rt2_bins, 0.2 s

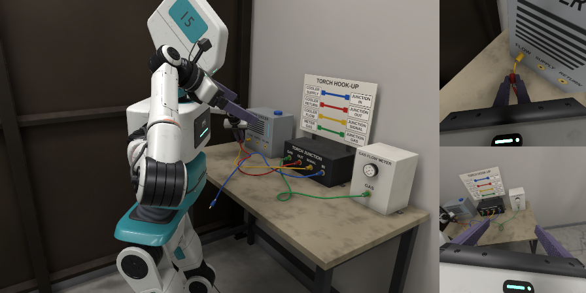R 292 -130 1285, 62 61 -50, 55 -79 -29, 128. L 168 763 902, 11 57 -81, 99 -5 10, 16. Base. Camera 411 -998 1470, -19 93 -33, 98 21 1

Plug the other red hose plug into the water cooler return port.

0 128 128 128 128 128 128 0 140 116 137 127 133 100 255 128 128 128
